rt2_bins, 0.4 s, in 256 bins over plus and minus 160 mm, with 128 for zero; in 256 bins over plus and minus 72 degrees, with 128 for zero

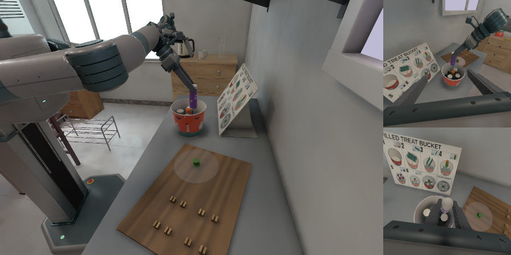R 729 3 262, 58 -6 -82, -10 -99 0, 34. L 691 271 352, 27 -81 -52, -89 -41 18, 128. Base. Camera 676 -727 544, 5 82 -57, 100 -8 -3

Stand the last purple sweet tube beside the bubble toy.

0 135 141 128 128 128 127 205 128 128 128 128 128 128 0 128 128 128
